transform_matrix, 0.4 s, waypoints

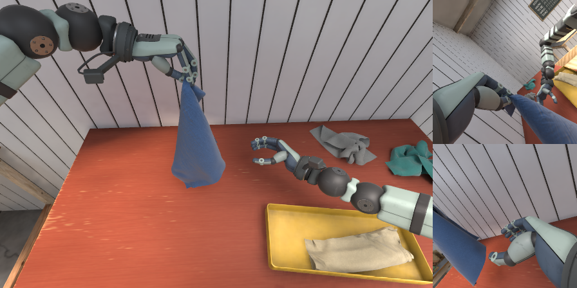R 480 -132 1071, 10 98 -17, 100 -10 -1, 45, tips 13 11 104, 17 68 105, 4 69 105, -11 69 102. L 500 29 1290, -4 -53 -84, -5 85 -53, 0, tips 10 -36 104, 18 -39 104, 3 -41 105, -10 -38 102. Base. Head -3 50. Camera 132 -5 1530, 64 -3 -77, -5 -100 0
right matrix: 0.023 0.995 0.096 0.480 0.170 -0.099 0.981 -0.132 0.985 -0.007 -0.171 1.071; gripper: 0.045; thumb: 0.013 0.011 0.104; index: 0.017 0.068 0.105; middle: 0.004 0.069 0.105; ring: -0.011 0.069 0.102
left matrix: -0.998 -0.052 -0.038 0.500 -0.024 0.845 -0.534 0.029 0.060 -0.532 -0.845 1.290; gripper: 0.000; thumb: 0.010 -0.036 0.104; index: 0.018 -0.039 0.104; middle: 0.003 -0.041 0.105; ring: -0.010 -0.038 0.102
base: 0.000 0.000 0.000
head: -0.051 0.872

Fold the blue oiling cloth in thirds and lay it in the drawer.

right matrix: 0.023 0.995 0.097 0.480 0.170 -0.099 0.980 -0.130 0.985 -0.006 -0.171 1.072; index: 0.017 0.069 0.105; ring: -0.011 0.068 0.102
left matrix: -0.997 -0.079 -0.020 0.503 -0.056 0.844 -0.534 0.029 0.059 -0.531 -0.845 1.290; thumb: 0.018 -0.074 0.079; index: 0.014 -0.016 0.090; middle: 0.005 -0.028 0.098
